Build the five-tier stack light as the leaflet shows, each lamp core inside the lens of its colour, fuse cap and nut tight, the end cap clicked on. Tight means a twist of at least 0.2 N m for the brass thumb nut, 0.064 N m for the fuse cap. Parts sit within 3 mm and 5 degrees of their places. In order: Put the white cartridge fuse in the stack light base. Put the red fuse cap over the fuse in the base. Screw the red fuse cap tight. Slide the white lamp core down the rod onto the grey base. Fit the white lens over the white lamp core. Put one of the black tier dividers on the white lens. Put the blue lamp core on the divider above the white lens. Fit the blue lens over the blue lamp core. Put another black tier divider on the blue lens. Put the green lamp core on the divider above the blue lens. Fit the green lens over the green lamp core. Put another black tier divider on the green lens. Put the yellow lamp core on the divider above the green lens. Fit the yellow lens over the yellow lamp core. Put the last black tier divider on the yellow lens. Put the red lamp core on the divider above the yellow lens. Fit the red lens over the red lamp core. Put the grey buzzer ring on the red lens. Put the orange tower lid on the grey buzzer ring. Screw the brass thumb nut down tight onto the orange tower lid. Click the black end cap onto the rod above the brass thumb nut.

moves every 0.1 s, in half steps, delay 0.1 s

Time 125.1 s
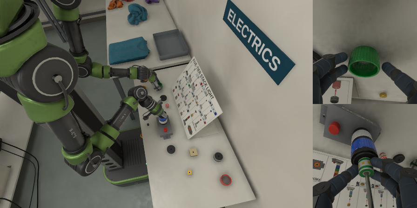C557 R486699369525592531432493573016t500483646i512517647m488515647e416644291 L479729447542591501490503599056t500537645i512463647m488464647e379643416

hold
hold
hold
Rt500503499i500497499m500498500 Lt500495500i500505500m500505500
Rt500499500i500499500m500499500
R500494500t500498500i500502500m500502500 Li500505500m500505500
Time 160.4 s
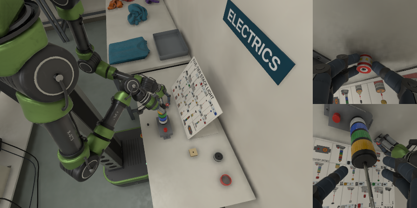C557 R483678366531588537437490577056t500463645i512538647m488536647e413642285 L493730403533589467559508580017t500519645i512483646m488485647e387645425

R506512415499498502500 L498432499
R540534404497496501500 L497416497
R565544402497496503500 L498408495
R582550408495494502500 L499402493501502503500
R594550411495494502500 L498400490t500496499m500503499
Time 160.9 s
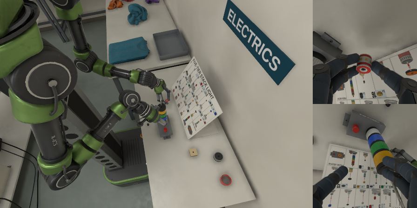C557 R488681347528589537435489576056t500463645i512537647m488536647e394637286 L493713402533589468559508580017t500518645i512483646m488484646e382643427

R603550415494492499500 L497400488501500503500i500503499m500504499
R607548415494492499500 L496402485
R610548414495492498500 L496402480t500496499
R610548414495492498500 L496402476502500501500
R608546413495492498500 L495402473
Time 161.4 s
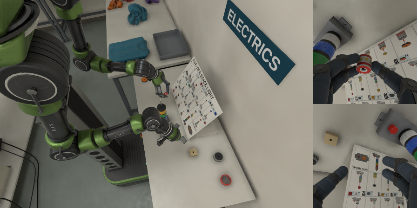C557 R510692329525590535431491572056t500463645i512537647m488536647e400643308 L492692399532589468559508581017t500518645i512483646m488485646e382643429

R607546415495492498500 L494404471501500503500
R605544414495492498500 L492406465
R603544413496492498500 L491408461501500503500
R602544410497490497500 L490410454501500503500
R601546408497492497500 L487416448
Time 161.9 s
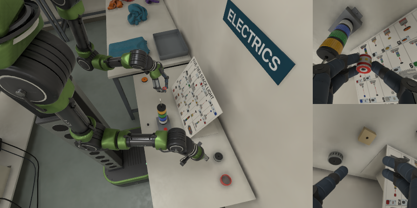C557 R532702311523591535426493567056t500463645i512537647m488536647e423647313 L490671392531590469558507581017t500518645i512483646m488485646e389645429

R598546406497492497500 L484424438501502503500
R592546404497492497500 L481434430
R585546405498494495500 L481452425
R578544406 L482470428
R563542421499498497500 L485488441
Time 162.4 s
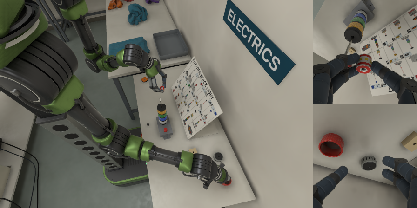C557 R553713290523591536422496562056t500463645i512537647m488536647e448645306 L487657378530591470559507581017t500518645i512483646m488485646e401647426

R546534438 L488498455
R524522462 L490502473
hold
hold
L497498503
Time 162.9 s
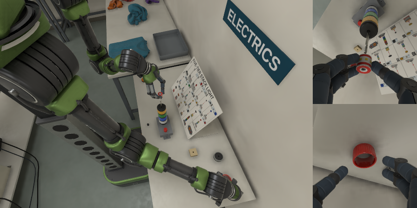C557 R561719280523590536421496562056t500463645i512537647m488536647e457642301 L486656370529591470559508580017t500518645i512483646m488485646e404647424

hold
hold
hold
hold
R498498504
hold
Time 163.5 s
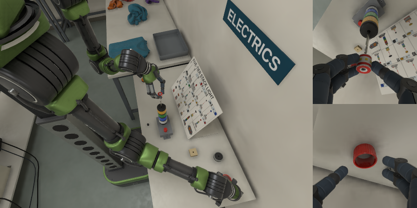C557 R561719280523591535421496562056t500463645i512537647m488536647e457642301 L486656370529591470559508580017t500518645i512483646m488485646e404647424

hold
hold
L497506501503500499500
L497514501503500497500
R497496501500498500500 L497518501
L497520501
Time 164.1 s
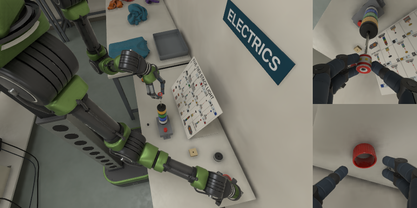C557 R561719280523591535421496562056t500463645i512537647m488536647e457642301 L486658370530591471559506580017t500518645i512483646m488485646e403647425

L497520501
R499500502 L497522501
R504506506 L497536501
R508516512 L497550501
R509524515 L497568501
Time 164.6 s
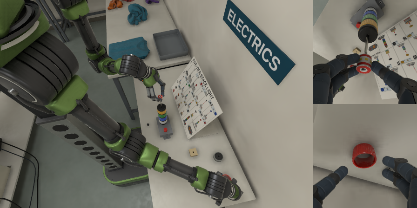C557 R562720280523591536421496561056t500463645i512537647m488536647e458641301 L486664370530591471559506580017t500518645i512483646m488485646e401646427

R507530514 L497578501m500503500
R504532511 L497570501t500497499i500502500m500502500
R503532508499502497500 L497552501
R500530504 L497532501
R498524504 L497520501
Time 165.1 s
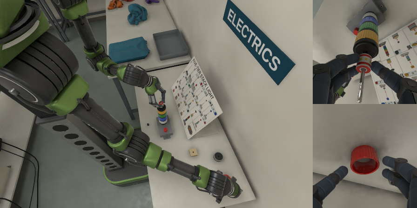C557 R563726283523591535421496561056t500463645i512537647m488536647e461640300 L486677370530591471559506580017t500518645i512483647m488484647e398646430

R497514501500500500500 L497512501
hold
hold
Lt500496499i500503499m500503499
hold
R499498502 Lt500495499i500504499m500504499
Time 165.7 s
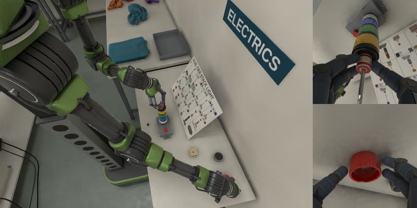C557 R563730283524590535421497561056t500463645i512537647m488536647e463639300 L486680370530591471559506580017t500518645i512483646m488485647e397646430

Rt500505500i500495500m500495500 Lt500498499i500502499m500502499
R499498502500502500500 Lt500501500i500500501m500499500
Ri500495500m500495500 L499496502500498500500t500502500i500498500m500498500
Rt500505500i500494500m500495500 L499490502t500503500i500497500m500497500
Rt500505500i500494500m500495500 L494482504t500504500i500495500m500496500
